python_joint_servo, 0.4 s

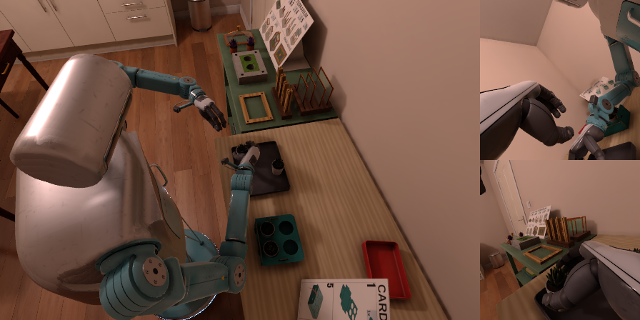R joints 36 6 -59 88 22 -29 67, 465 169 65, -7 82 -57, 97 19 15, 52, tips 15 13 125, 21 82 126, 4 79 126. L joints 14 74 -28 111 -8 48 71, 392 204 203, 21 -79 -58, -15 55 -82, 30, tips 15 -25 124, 21 -69 126, 4 -69 125. Torso joints 315. Base. Camera 220 -385 917, 21 50 -84, 91 -42 -2
right.servo_j([0.632, 0.112, -1.032, 1.527, 0.382, -0.511, 1.171])
right.gripper.move(0.052)
right.move_thumb(0.015, 0.013, 0.125)
right.move_index(0.021, 0.082, 0.126)
right.move_middle(0.004, 0.079, 0.126)
left.servo_j([0.244, 1.292, -0.492, 1.944, -0.148, 0.833, 1.243])
left.gripper.move(0.030)
left.move_thumb(0.015, -0.025, 0.124)
left.move_index(0.021, -0.069, 0.126)
left.move_middle(0.004, -0.069, 0.125)
torso.move(0.315)
base.move(0.000, 0.000, 0.000)

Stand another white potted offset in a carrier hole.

right.servo_j([0.629, 0.108, -1.027, 1.529, 0.378, -0.517, 1.171])
right.gripper.move(0.028)
right.move_thumb(0.015, 0.019, 0.124)
right.move_index(0.021, 0.072, 0.125)
right.move_middle(0.004, 0.073, 0.125)
left.move_thumb(0.015, -0.024, 0.124)
left.move_index(0.021, -0.070, 0.126)
